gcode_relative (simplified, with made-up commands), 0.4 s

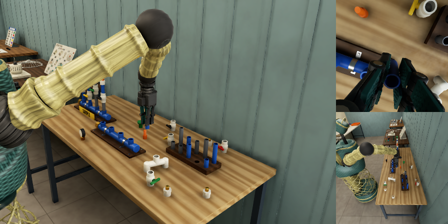R 715 -205 161, 1 0 -100, -8 -100 0, 17. Base. Camera -257 -1084 720, 74 57 -36, 62 -78 3

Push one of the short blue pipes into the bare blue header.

G91 G1 X-12.4 Y108.2 Z-1.6 A-0.3 B0.1 C-2.4 S0.2
